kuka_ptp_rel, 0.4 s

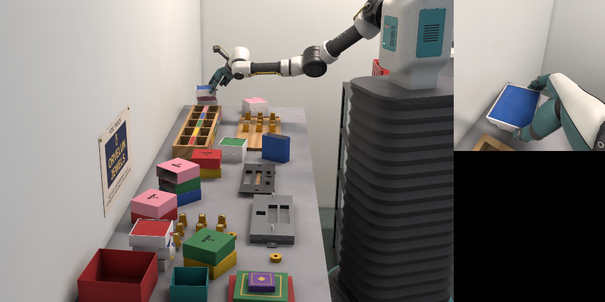R joints 30 40 50 -6 -54 105, 504 -714 110, 53 -14 -84, -24 -97 1, 80, tips 15 0 124, 23 94 125, 6 94 125, -10 41 57, -22 41 52. Torso joints 387. Base. Camera 1112 1774 738, -25 -91 -34, -96 26 0

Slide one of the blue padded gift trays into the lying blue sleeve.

PTP_REL {A1 -3.04, A2 2.71, A3 12.19, A4 15.24, A5 -6.17, A6 -29.43}
GRIP(65.0)
SET_ring({ring_x -0.8, ring_y 2.7, ring_z -2.1})
SET_little({little_x -0.3, little_y 0.9, little_z -0.6})
